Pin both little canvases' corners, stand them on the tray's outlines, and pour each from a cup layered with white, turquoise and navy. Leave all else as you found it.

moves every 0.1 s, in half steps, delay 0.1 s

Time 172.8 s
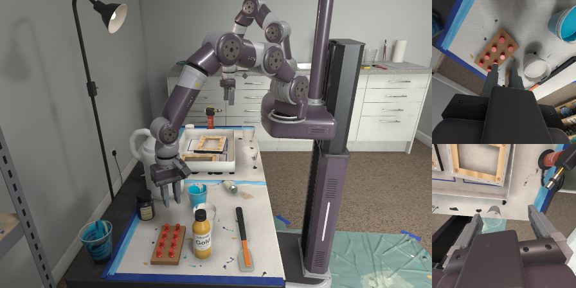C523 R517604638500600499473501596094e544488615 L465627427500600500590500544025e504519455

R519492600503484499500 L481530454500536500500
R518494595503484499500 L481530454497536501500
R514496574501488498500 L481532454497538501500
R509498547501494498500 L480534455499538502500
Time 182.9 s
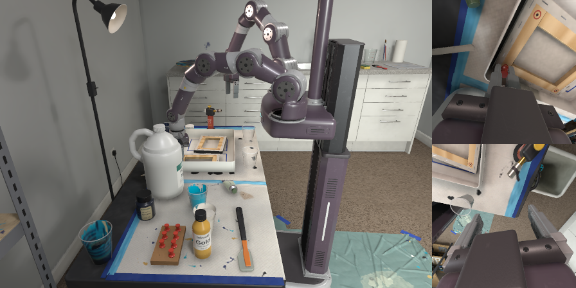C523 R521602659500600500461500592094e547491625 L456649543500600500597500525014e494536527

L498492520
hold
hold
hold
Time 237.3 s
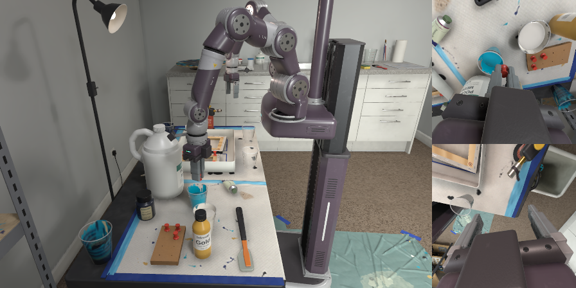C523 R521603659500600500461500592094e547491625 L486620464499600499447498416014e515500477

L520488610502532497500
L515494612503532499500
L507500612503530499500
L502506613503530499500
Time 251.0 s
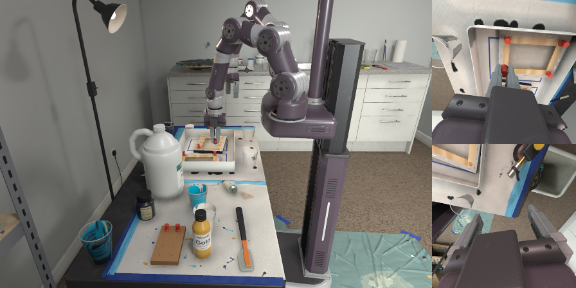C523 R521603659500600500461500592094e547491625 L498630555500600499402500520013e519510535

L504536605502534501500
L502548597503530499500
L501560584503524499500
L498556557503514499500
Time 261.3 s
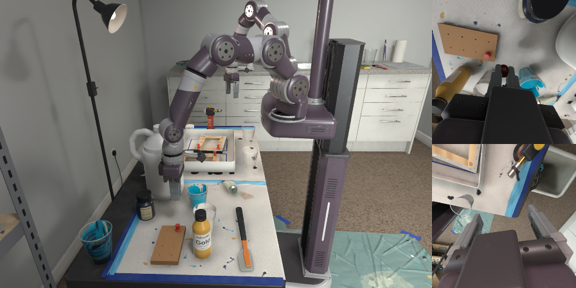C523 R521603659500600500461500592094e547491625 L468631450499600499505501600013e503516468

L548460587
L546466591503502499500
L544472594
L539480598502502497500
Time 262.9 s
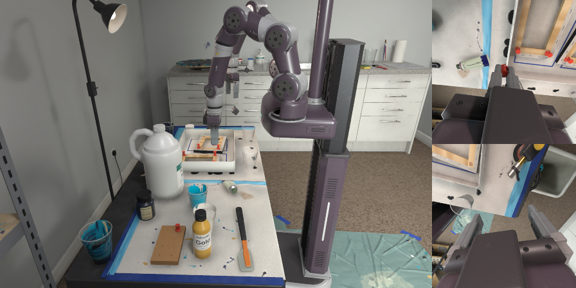C523 R521603659500600500461500592094e547491625 L499623537499600499511501599013e521502525

L522522607503502499500
L520520606503504499500
L519520607
L522522607501502498500
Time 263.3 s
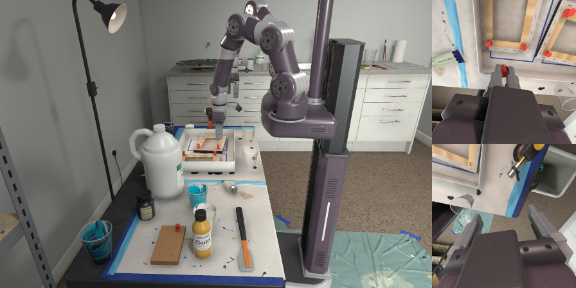C523 R521603659500600500461500592094e547491625 L503626557499600499513501599013e524507535

L522522607501502498500
L522520607503502499500
L522522607503502499500
L521532601
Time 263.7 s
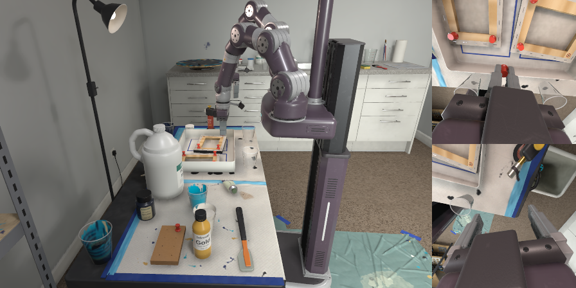C523 R521603659500600500461500592094e547491625 L507630579500600499515501599013e528515548

L519538593503502499500
L513538568
L507534542
L504522521
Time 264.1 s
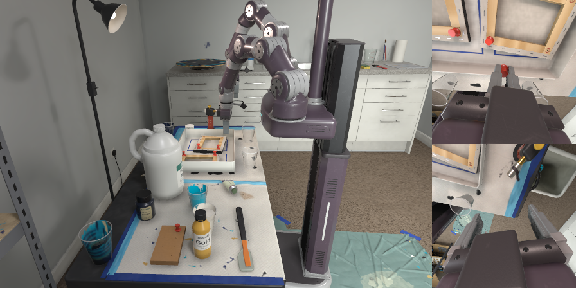C523 R521603659500600500461500592094e547491625 L511637598500600499516501599013e531527558

hold
hold
hold
B500497502
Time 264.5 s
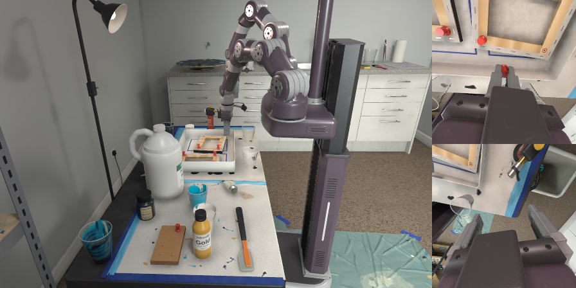C523 R521603659500600500461500592094e547491625 L512639600500600500516500599013e531529560

B502487507
B505472513
B507460519
B508452523
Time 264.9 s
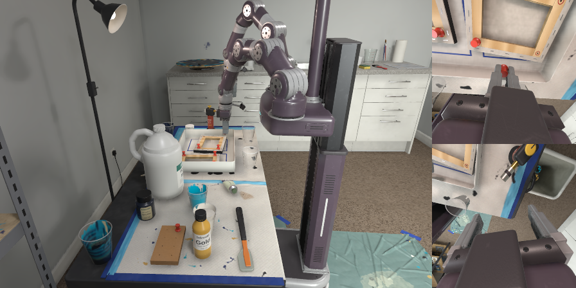C523 R517603666500600501459499591094e545491630 L510639606500600500513500599013e531529564

B508450524
B508453523
B507460520
B505469515
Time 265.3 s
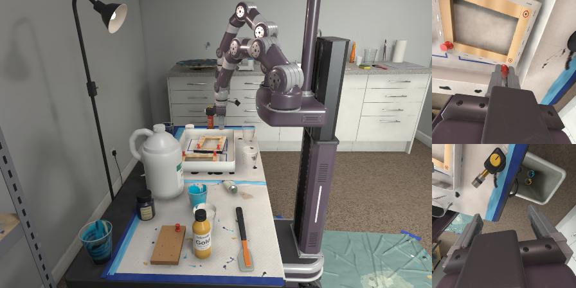C523 R508603683500600500452500588094e538491649 L505640623500600500506500600013e528529582

B503482509
hold
hold
hold
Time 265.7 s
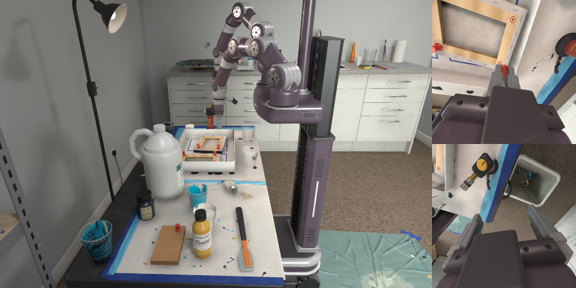C523 R504603688500600500450500587094e535491656 L502640628500600500504500600013e527529589

hold
hold
hold
hold
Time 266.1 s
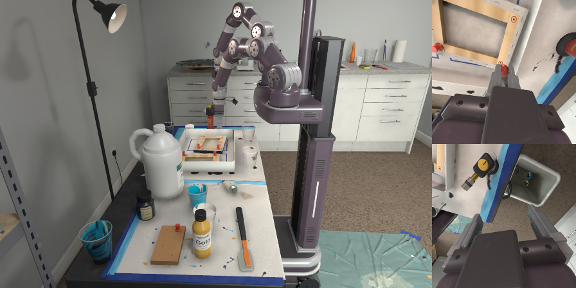C523 R504603688500600500450500587094e535491656 L502640628500600500504500600013e527529589

L505510496
L509522496
L515536495
L519544492
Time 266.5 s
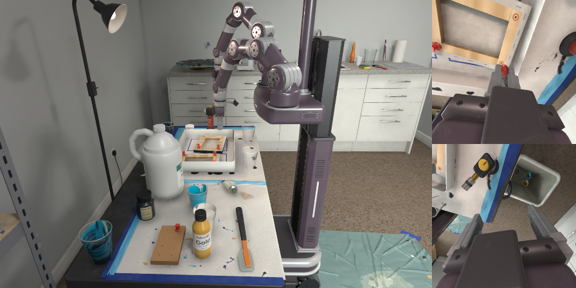C523 R504603688500600500450500587094e535491656 L504644627500600500504500600013e527532590

L519538492
L515524495
L509512496
hold
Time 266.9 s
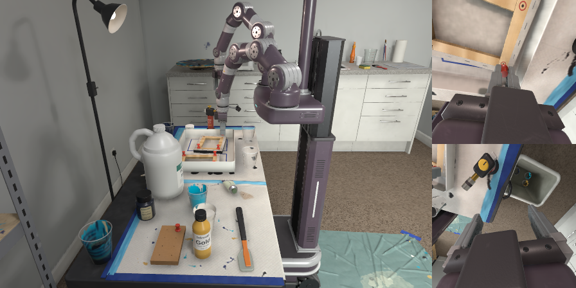C523 R504603688500600500450500587094e535491656 L507649626500600500504500600013e528535591

hold
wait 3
L502500497
L503500495
hold
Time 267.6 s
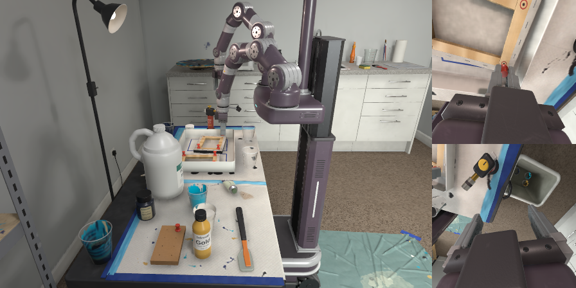C523 R504603688500600500450500587094e535491656 L507649626500600500504500600013e528535591

hold
hold
L499504502
L495506504
L496506502
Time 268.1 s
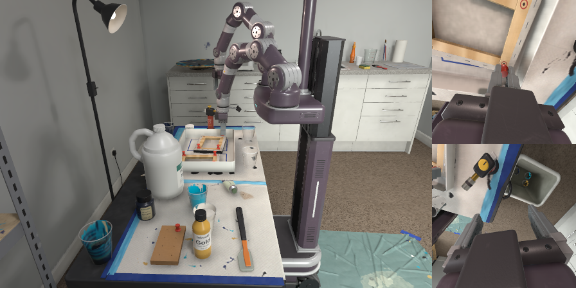C523 R504603688500600500450500587094e535491656 L507650626500600500504500600013e528535591

L497506501
L498506499
L499506497
L501508498
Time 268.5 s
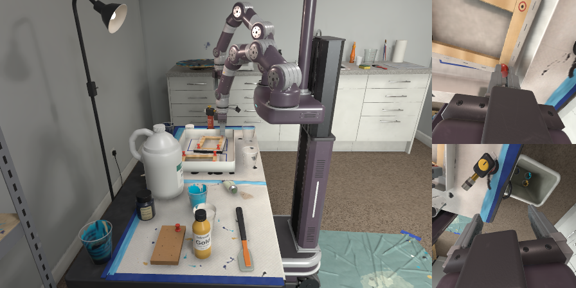C523 R504603688500600500450500587094e535491656 L507651626500600500504500600013e527537592

L501510498
L501518498
L501526498
L501526498
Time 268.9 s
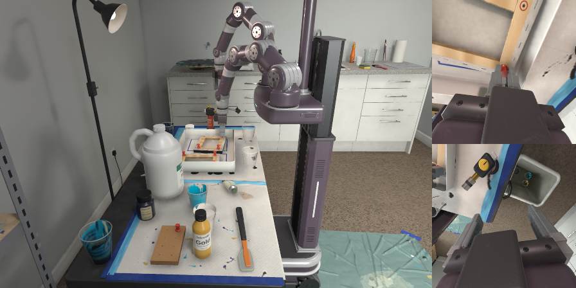C523 R504603687500600500450500587094e535491656 L507652626500600500504500600013e527539592

L501528498
hold
hold
L501514498
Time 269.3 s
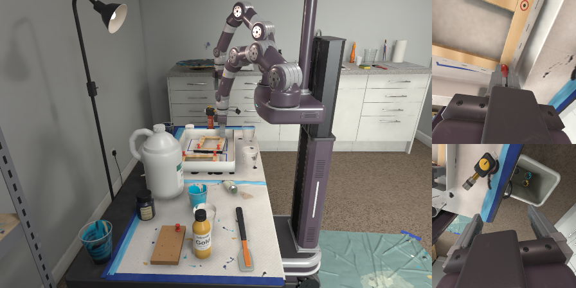C523 R504603687500600500450500587094e535491656 L506653626499600500504500600013e527539592

L501506498
L501504498
hold
hold
hold
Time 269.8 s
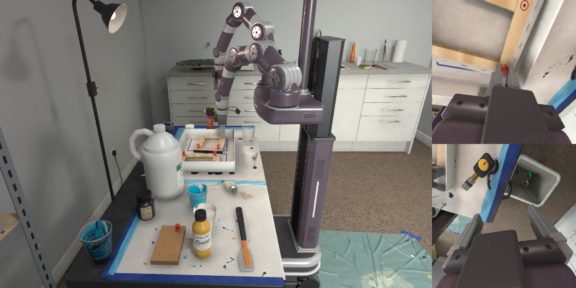C523 R504603688500600500450500587094e535491656 L506653626500600500504500600013e527539592

L501504498500500500512
hold
hold
hold
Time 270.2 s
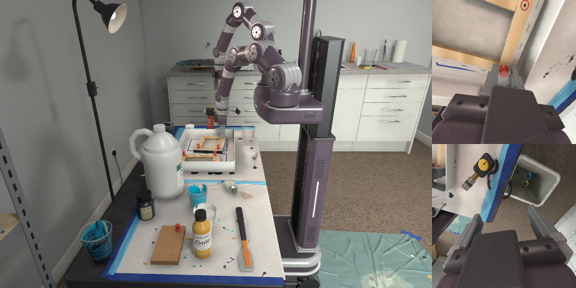C523 R504603688500600500450500587094e535491656 L506653626500600500504500600025e527539592

L503498499
L501484498
L501468494
L497450477
L494440456
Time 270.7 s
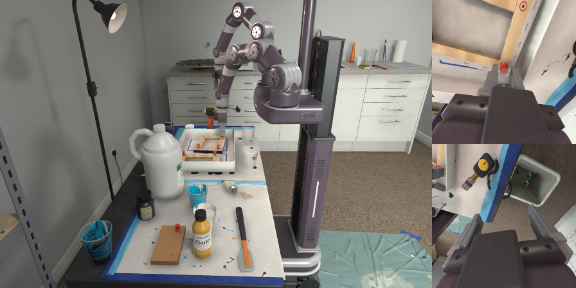C523 R504603688500600500450500587094e535491656 L507649626500600500504500600025e528535591

L490444424
L487454394
L486464380
L485470374
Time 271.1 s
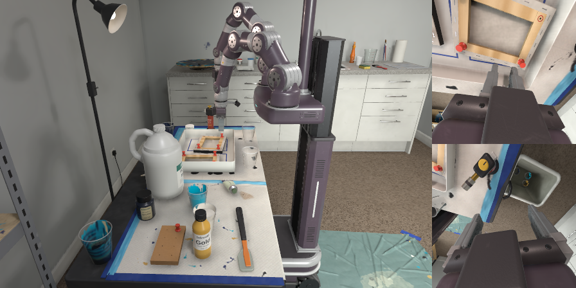C523 R504603688500600500450500587094e535491656 L504636607500600501504499600025e525517578

L485472370
L485472370
L485472370497502501500
L487472371
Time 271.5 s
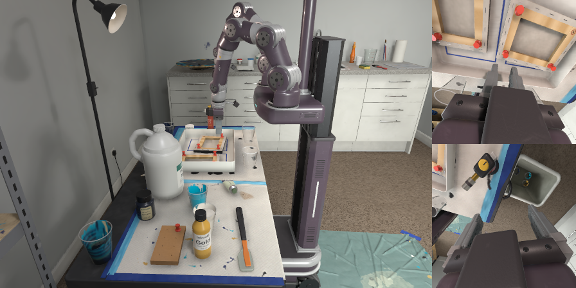C523 R504603688500600500450500587094e535491656 L501630583500600502504498600025e522508565

L487472371
L485472370
L486472368
L486474368496500500500
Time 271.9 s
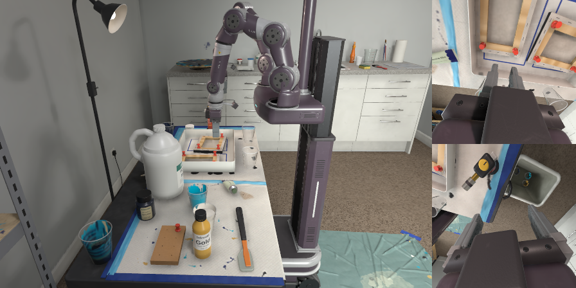C523 R504603688500600500450500587094e535491656 L498623556500600502505498600025e521500546

L483476369
L482480368
L482486368
L477492367
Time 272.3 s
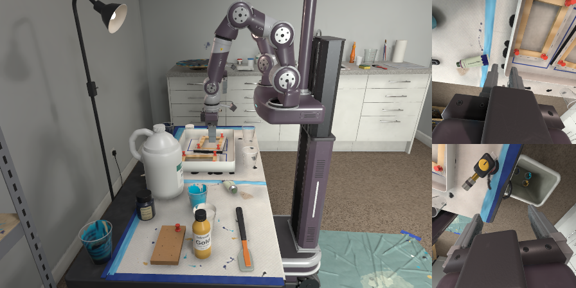C523 R504603688500600500450500587094e535491656 L495617527500600502505498600025e522496527

L475500368
L473506367
L472514369
L468522371
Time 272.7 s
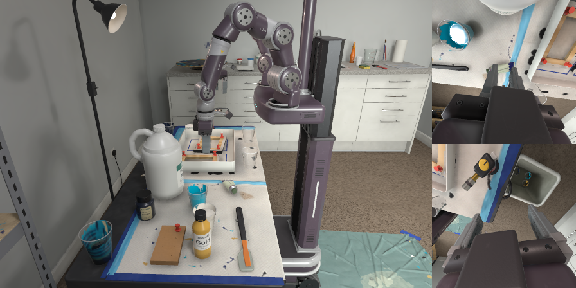C523 R504603688500600500450500587094e535491656 L488617496500600502505498600025e520500507

L464530373
L462538377
L461542378
L463546380
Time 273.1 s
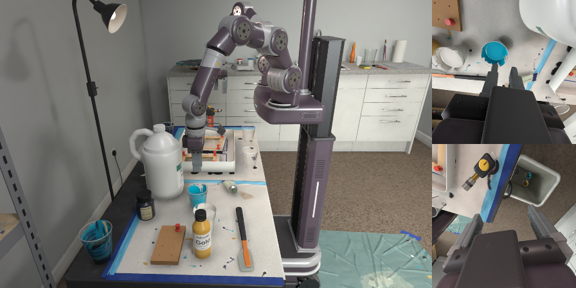C523 R504603687500600500450500587094e535491656 L480624469500600502505498600025e514513491

L462550381
L461554386
L467566403
L475574424
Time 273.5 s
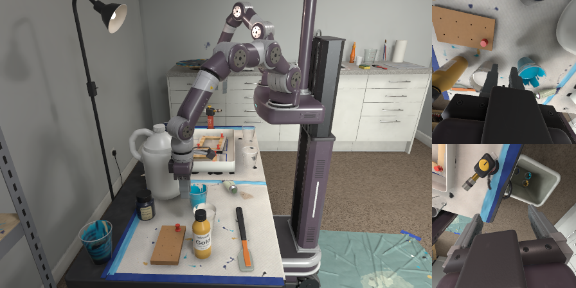C523 R504603687500600500450500587094e535491656 L472635444501600502505498600025e510535477

L483564450
L491546472
L497524489
L499510497
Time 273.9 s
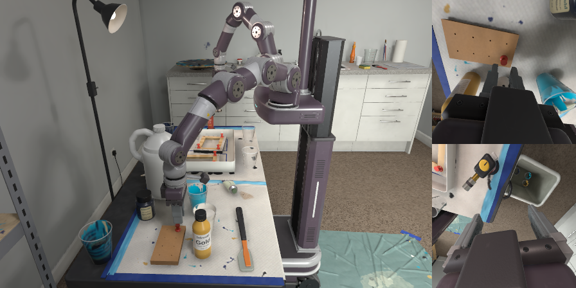C523 R504603687500600500450500587094e535491656 L469647435500600501505499600025e510550474

L500504500497500501500
hold
hold
hold
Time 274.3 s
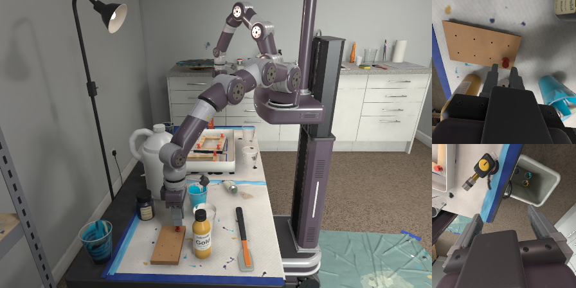C523 R504603687500600500450500587094e535491656 L469647435500600500505500600025e509550474

hold
L501514503
L500528504
L498534503
L499532502
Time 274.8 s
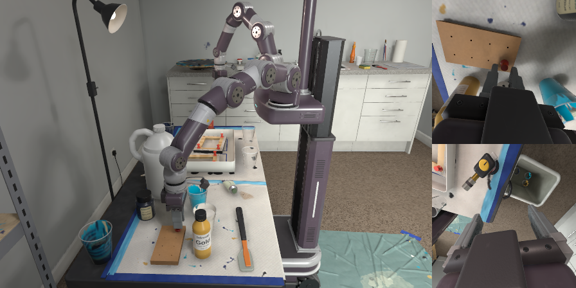C523 R504603687500600500450500587094e535491656 L469651436500600500505500600025e509552474

L502522501
hold
hold
L500500500500502500475
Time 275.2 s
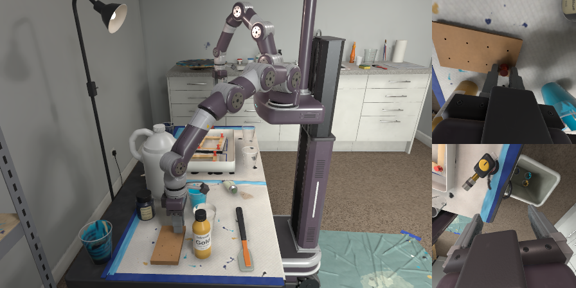C523 R504603687500600500450500587094e535491656 L469654436500600500505500600025e509556474

hold
hold
hold
L502498501
L502484501
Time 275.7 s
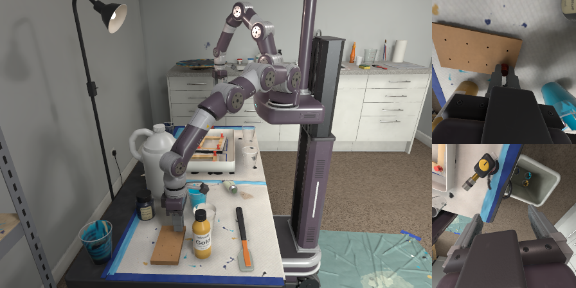C523 R504603687500600500450500587094e535491656 L468654436500600500506500600013e509557474

L502466504
L501444517
L503428537
L511422556501498498500
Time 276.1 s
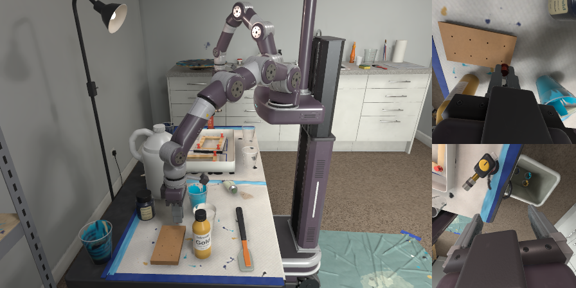C523 R504603687500600500450500587094e535491656 L468645438500600500506500600013e509548475

L520426568501494498500
L532440578503492499500
L542454586503492499500
L546462591503490499500
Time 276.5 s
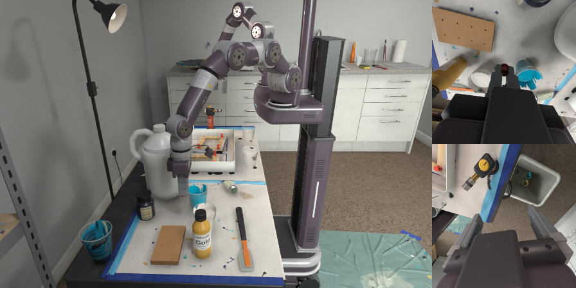C523 R504603687500600500450500587094e535491656 L475629456499600499500501600013e512520486

L547468592503488499500
L546470593501488498500
L544472594501488498500
L540476596503484499500
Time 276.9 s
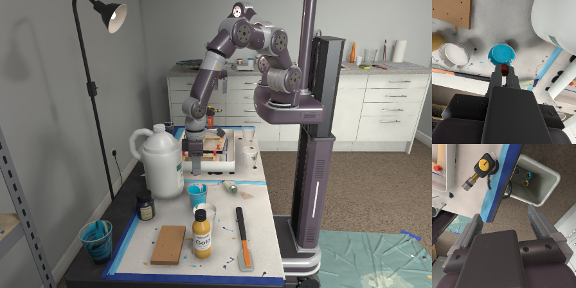C523 R504603687500600500450500587094e535491656 L484621476499600499491501600013e518506498

L535482601503482499500
L529488604503480499500
L523494605504478498500
L515498607503476499500
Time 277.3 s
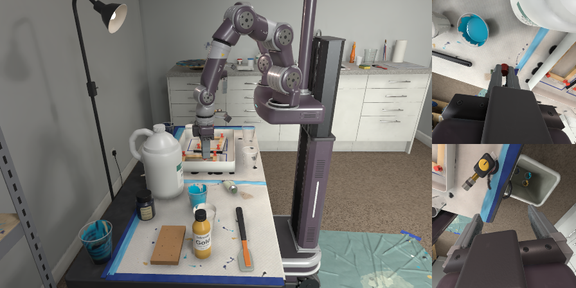C523 R504603687500600500450500587094e535491656 L491618499500600499476501597013e521499511

L509502608503474499500
L505508608503472499500
L500512608504472500500
L496516607504472500500
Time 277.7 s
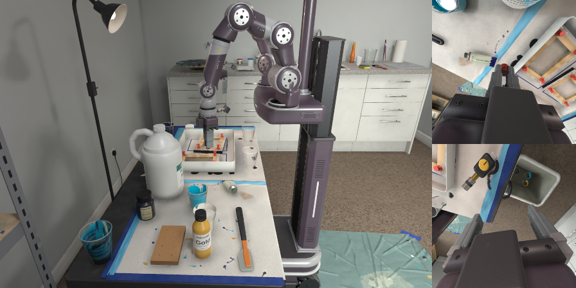C523 R504603688500600500450500587094e535491656 L492618519500600499459501591013e520498522

L493518608503470499500
L489520608502468501500
L487522607503468502500
L487522607504468500500
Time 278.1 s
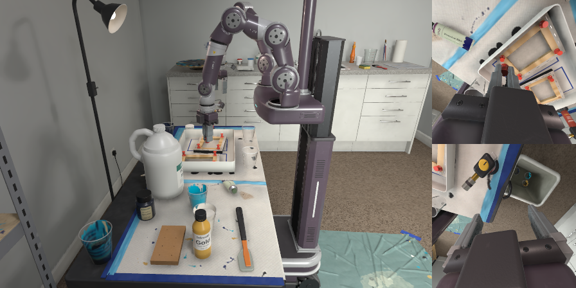C523 R504603688500600500450500587094e535491656 L490622542500600498439501579013e517500536

L487522607504468500500
L490522606502468501500
L490522606502468501500
L487522607504470500500
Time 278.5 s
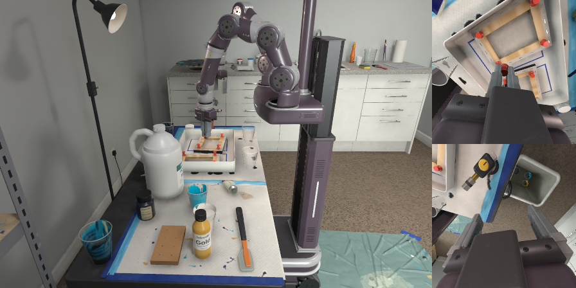C523 R504603688500600500450500587094e535491656 L486627568500600498420501560013e515508554

L487522607504470500500
L487522607502468501500
L490522606502468501500
L488522605503468499500
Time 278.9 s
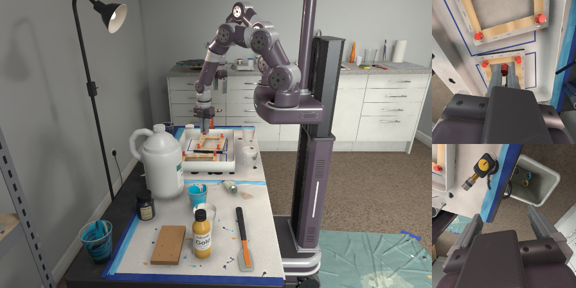C523 R504603688500600500450500587094e535491656 L484631588500600499409501542013e514514565

L487522607504468500500
L487522607503468502500
L489526603502468501500
L494540595502472501500
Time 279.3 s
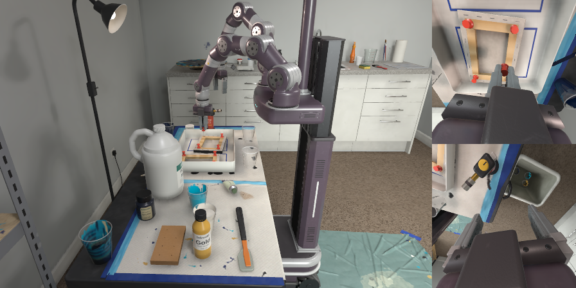C523 R504603688500600500450500587094e535491656 L481636614500600499401501516013e514529580

L497552582502478501500
L500550554503488502500
L503542525503494502500
L502526508
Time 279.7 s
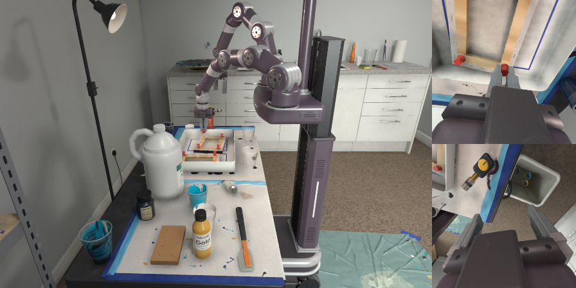C523 R504603688500600500450500587094e535491656 L480646626500600499400500505013e515544587

hold
hold
hold
L501502503
L500504507
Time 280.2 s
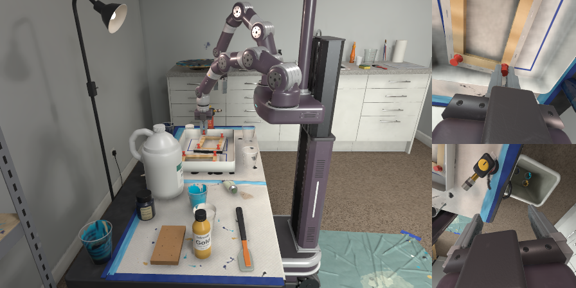C523 R504603688500600500450500587094e535491656 L480647627500600500400500504013e515545587

L500506516
L499510521
L501510517
L502508508
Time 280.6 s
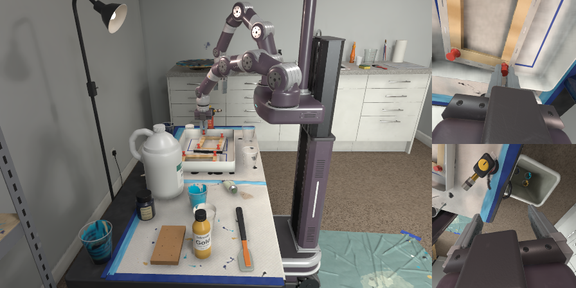C523 R504603688500600500450500587094e535491656 L480649631500600500400500504013e515549588

L501504503
hold
hold
hold
L502504497
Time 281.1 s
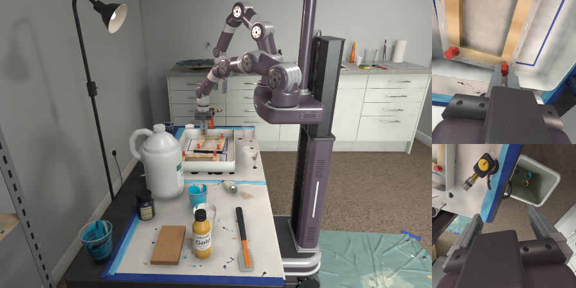C523 R504603688500600500450500587094e535491656 L480649632500600500400500504013e516550589

L500506496
L500506496
L500506496
L500506496
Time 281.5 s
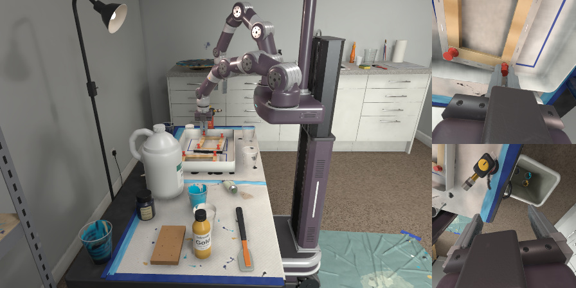C523 R504603688500600500450500587094e535491656 L480650631500600500400500504013e515551589

L502506497
L501508498
L501512498
L501518498
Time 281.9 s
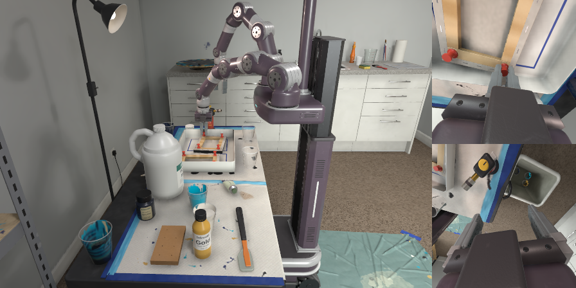C523 R504603688500600500450500587094e535491656 L480651631500600500400499504013e515551589

L502526497
L502528497
L502528497
L502526497
